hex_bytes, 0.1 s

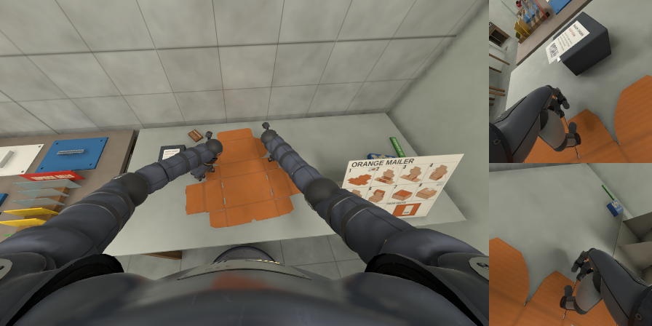R 166 743 477, -17 98 -4, 97 18 19, 17, tips 17 24 106, 17 69 107, 6 43 74, -10 40 66, -22 39 60. L -191 745 403, 17 98 3, 97 -17 19, 17, tips 17 -25 107, 17 -70 107, 6 -44 74, -10 -40 66, -21 -39 60. Base. Head 0 58. Camera 767, 0 85 53, 100 0 0

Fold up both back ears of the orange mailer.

800803814800800800D27800800800800800800800800800800800800800800800805804816800800800D2A800800800800800800800800800800800800800800800800800800800800
